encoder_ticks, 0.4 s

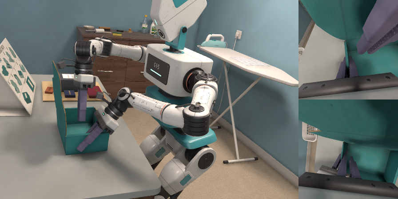R joints 99 -6 -84 54 -81 84 -115, 528 133 129, 7 27 -96, -6 -96 -27, 11. L joints 84 51 -93 122 44 -72 75, 539 180 31, 64 -4 -76, -7 -100 0, 8. Torso joints 202. Base. Camera 816 1096 625, -48 -80 -37, -88 46 14
3178,1974,1088,2663,1126,2999,744,11,3007,2625,989,3436,2550,1224,2904,8,202,0,0,2048

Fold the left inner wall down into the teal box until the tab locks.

3131,1874,1076,2515,1119,2966,686,2,2986,2624,982,3428,2527,1240,2912,6,202,0,0,2048
